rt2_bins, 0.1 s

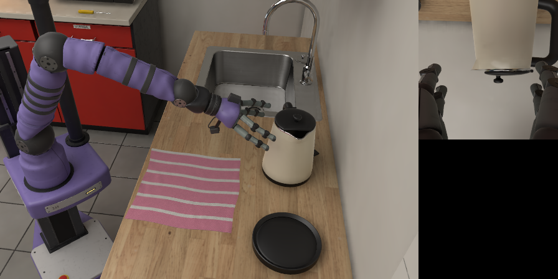R 553 514 209, 58 71 -40, -78 63 0, 126, tips 18 -75 147, 18 75 146, -18 74 147, -18 -74 147. Camera 1143 -135 887, -61 46 -65, 60 80 0

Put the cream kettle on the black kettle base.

0 122 132 114 136 122 129 0 128 128 128 128 128 128 128 128 128 128 128 128
